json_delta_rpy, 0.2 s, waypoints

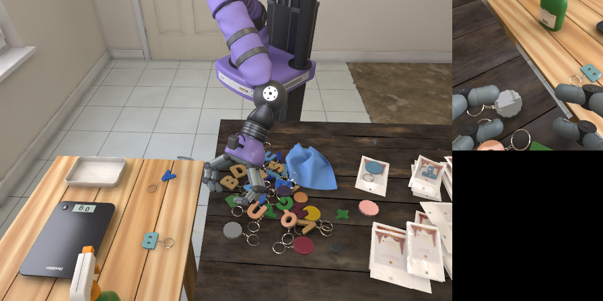R 584 473 813, 72 20 -67, 26 -97 -1, 49, tips 18 -33 130, 18 32 130, -18 32 130, -18 -32 130. Camera 869 831 1379, -47 -57 -67, -76 65 -3

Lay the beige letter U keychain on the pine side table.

{"arm": {"position": {"x": -36.0, "y": 24.1, "z": -3.1}, "rotation": {"roll": -0.7, "pitch": 1.3, "yaw": -6.8}, "thumb": {"thumb_x": 0.0, "thumb_y": 0.4, "thumb_z": -0.3}, "index": {"index_x": 0.0, "index_y": 0.1, "index_z": 0.0}, "middle": {"middle_x": 0.0, "middle_y": -0.6, "middle_z": 0.0}, "ring": {"ring_x": 0.0, "ring_y": -0.2, "ring_z": 0.0}}}
